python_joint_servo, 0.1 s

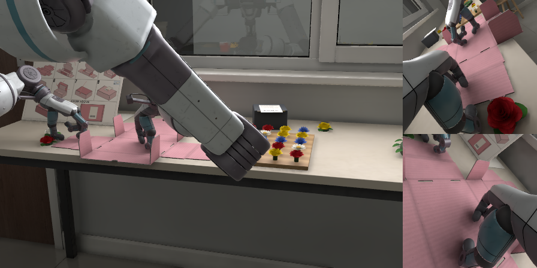R joints 66 27 -48 95 43 -66 6, 756 -20 751, -1 1 -100, 76 65 -1, 25, tips 24 26 133, 25 89 134, 9 54 93. L joints 61 34 -22 76 82 -82 -69, 767 266 753, 4 -15 -99, -20 97 -15, 26, tips 24 -26 133, 25 -90 135, 8 -54 93. Torso joints 432. Base. Camera -550 -611 1199, 92 28 -28, 29 -96 -2
right.servo_j([1.149, 0.475, -0.835, 1.664, 0.747, -1.150, 0.106])
right.gripper.move(0.025)
right.move_thumb(0.024, 0.026, 0.133)
right.move_index(0.025, 0.089, 0.134)
right.move_middle(0.009, 0.054, 0.093)
left.servo_j([1.057, 0.589, -0.376, 1.333, 1.435, -1.424, -1.198])
left.gripper.move(0.026)
left.move_thumb(0.024, -0.026, 0.133)
left.move_index(0.025, -0.090, 0.135)
left.move_middle(0.008, -0.054, 0.093)
torso.move(0.432)
base.move(0.000, 0.000, 0.000)

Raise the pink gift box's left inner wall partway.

right.servo_j([1.150, 0.470, -0.845, 1.650, 0.746, -1.156, 0.099])
right.gripper.move(0.027)
right.move_index(0.024, 0.091, 0.138)
left.servo_j([1.057, 0.579, -0.380, 1.331, 1.431, -1.417, -1.195])
left.move_thumb(0.024, -0.025, 0.133)
left.move_middle(0.009, -0.054, 0.093)
